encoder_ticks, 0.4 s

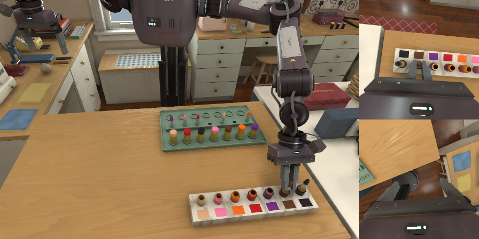R joints -17 140 24 106 -73 45 132, 445 -323 1183, 0 0 -100, 0 -100 0, 110. L joints 97 51 -119 58 -45 2 -60, 682 493 957, 47 14 -87, 29 -96 0, 12. Torso joints 770. Base. Camera 1072 243 1500, -74 -13 -66, -18 98 1
1858,3646,2326,3252,1222,2561,3549,110,3150,2629,691,2710,1536,2072,1366,12,770,0,0,2048

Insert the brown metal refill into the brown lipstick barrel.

1867,3642,2325,3259,1219,2561,3550,110,3156,2629,691,2710,1522,2077,1365,29,769,0,0,2048
